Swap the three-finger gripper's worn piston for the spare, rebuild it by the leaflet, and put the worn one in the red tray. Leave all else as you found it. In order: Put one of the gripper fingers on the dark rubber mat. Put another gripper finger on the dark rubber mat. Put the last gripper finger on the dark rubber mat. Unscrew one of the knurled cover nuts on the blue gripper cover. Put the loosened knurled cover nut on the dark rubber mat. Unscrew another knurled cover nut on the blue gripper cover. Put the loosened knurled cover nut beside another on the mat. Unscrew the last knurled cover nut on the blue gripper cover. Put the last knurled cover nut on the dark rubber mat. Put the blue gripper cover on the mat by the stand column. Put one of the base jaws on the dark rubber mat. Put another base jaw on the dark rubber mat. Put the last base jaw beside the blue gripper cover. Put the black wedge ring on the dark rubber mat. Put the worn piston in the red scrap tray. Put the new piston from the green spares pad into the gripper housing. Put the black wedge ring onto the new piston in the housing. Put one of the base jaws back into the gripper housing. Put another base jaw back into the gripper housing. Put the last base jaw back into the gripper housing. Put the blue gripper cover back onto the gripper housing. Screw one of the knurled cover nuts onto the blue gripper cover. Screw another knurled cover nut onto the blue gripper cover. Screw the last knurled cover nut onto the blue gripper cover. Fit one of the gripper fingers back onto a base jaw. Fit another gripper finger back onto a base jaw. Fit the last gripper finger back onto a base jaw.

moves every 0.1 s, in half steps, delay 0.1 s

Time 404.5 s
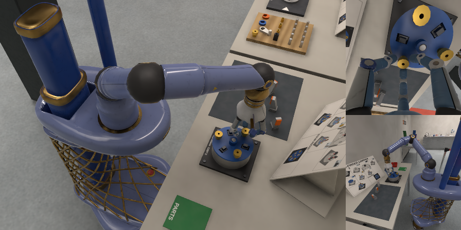C552 R556712403500600500419500558032t500476647i521512646m479512647e483626376

hold
R500500500500504500500t500503500i498499500m503498500
Rt500505500i496498500m505497500
R500500500500504500500
R500500498500508500500t500505500i496498500m505497499
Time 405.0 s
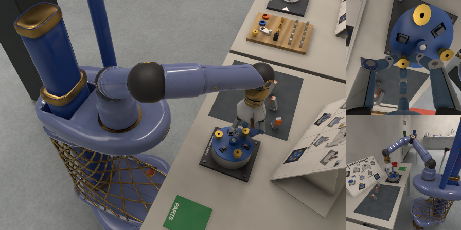C552 R556712403500600500420500560024t500480647i518510646m483510647e483626376

R500498500500520500500t500501500i496498500m505497500
R500498500500536500500i499500500m502499499
R498500500500570500500t500505497i493496496m507495496
R498500498500600500500t500511495i488493493m513491492
R500500498500614500500t500513494i486492492m515489491e499472536
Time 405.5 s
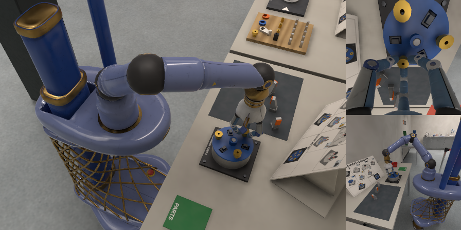C552 R556712403500600500460500592020t500481646i515509646m485510647e483621381

R498498498500616500500t500513494i486492492m516489490
R498498498500616500500
R498498498500618500500m515488490e503476536
R498498498500618500500i487491493
R498498498500618502500
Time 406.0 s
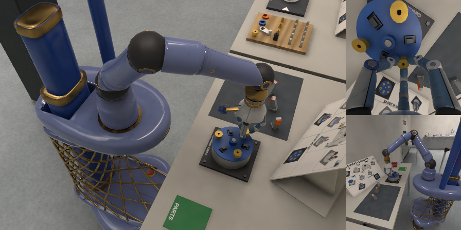C552 R556712403500600500556500583019t500482646i515509646m486510646e483616389

R498498498500616502500
R498498498500616500500e501486530
R496498500500616500500m514487491
R496498500500618500500
R498498500500618500500
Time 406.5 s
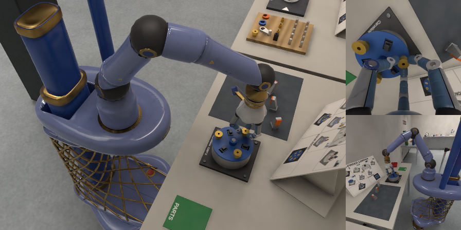C552 R556712403500600500599500487019t500482646i515509646m486510646e484612398

R498498500500616500500
R498500500500618500500e503494524
R498498500500616500500
R498498500500616500500
R498500500500618500500
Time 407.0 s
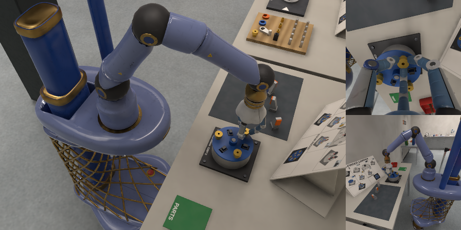C552 R556712403500600501521501402019t500482646i515509646m486509646e486609408

R498498500500616500500t500513494m513487491
R500498500500618500500
R500500500500618500500e504498516
R500500498498616500500
R500498498500618500500
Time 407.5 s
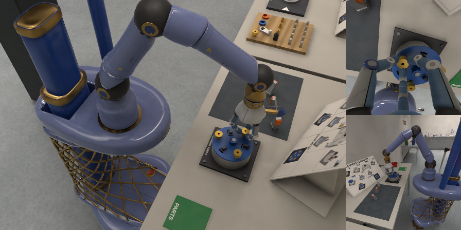C552 R556712403501600501429501429019t500481646i514509646m485508646e486608413

R500498500500610500500
R500500498500566500500i489491493
R500498498500522500500
hold
hold
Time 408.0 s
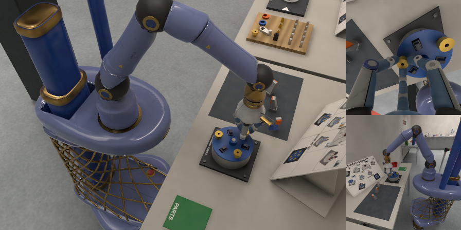C552 R556712403501600501401501486019t500481646i513509645m484508646e487608417

Rt500507497i495495497m508494496
R500500498498494500500t500499500i499500500m501500500
R500500498498480500500i501500500m499500500
R500500498500462502500t500498500i502501500m499501500
R500500500500428502500t500498500i503501500m499501500
R500500500500398500500t500498500i503501500m498501500
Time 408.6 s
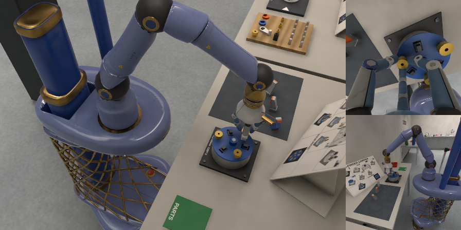C552 R556712403500600500404500471023t500479647i514510646m482508647e487608416

R500500500500386500500t500498500m498501500e495502474
R500500500500384500500
R500500500502382500500i502501500m498502499
R500500500502382500500i503501501
R500498500500382500500m499502500
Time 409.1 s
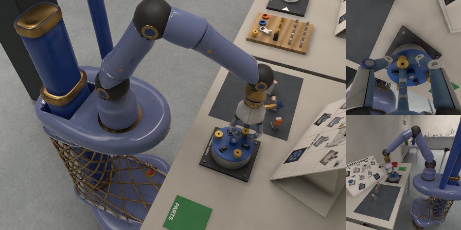C552 R556712403500600501488501401029t500476647i518511646m480510646e486609409

R500498500500384500500
R500500500500382500500i501500500e497508470
R500500500500382500500i501500500
R500500500500382500500
R500500500500384500500
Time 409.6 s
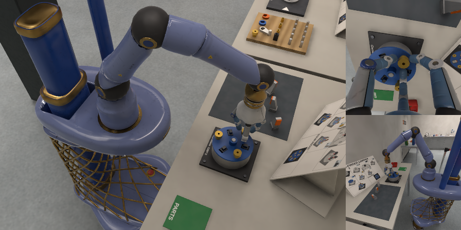C552 R556712403500600500584500446031t500476647i520512647m479512647e485610402

R500500500500384502500
R500500500500384502500e497514464
R500500502500384500500
R500500500500382500500
R500500500500382500500
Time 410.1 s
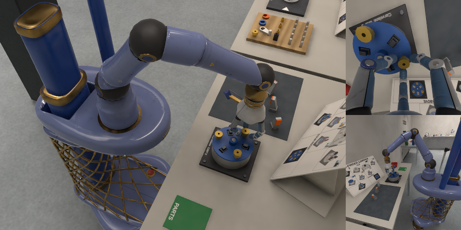C552 R556712403500600500591500541032t500476647i520512647m479512647e484613395

R500500500500384500500e495520460
R500500500500384500500
R500500502500384500500
R500500502500384500500
R500500500500384500500e499532458
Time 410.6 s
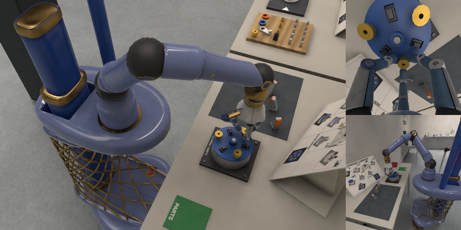C552 R556712403500600500502500600032t500476647i520512647m479512647e483618385

R500500500500384500500
R500500500500390500500
R500500502500432500500
R500500500500476500500
hold
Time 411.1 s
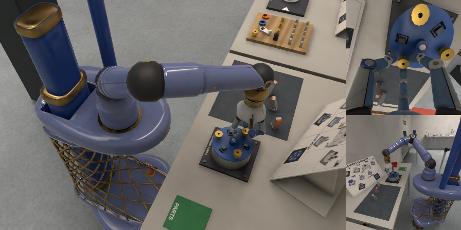C552 R556712403500600500419500558032t500476647i520512647m479512647e483626376

hold
R500500500500504500500t500503500i498499500m503499500
Rt500505500i496497500m505498500
R500498500500504500500t500505500m505497500
R500498500500508500500t500505500i495497500m505497500
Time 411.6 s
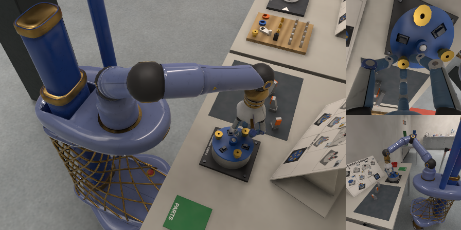C552 R556712403500600500419500559026t500480647i518510647m482511647e483626376

R500500500500520500500t500505500i495498500m505497500
R498500500500536500500t500504498i494497497m506496497
R498500500500564500500t500513493i484491490m516490490e498484518
R500500500500592500500t500521488i474486482m526484481
R500500500500604500500t500523486i473485480m528483479
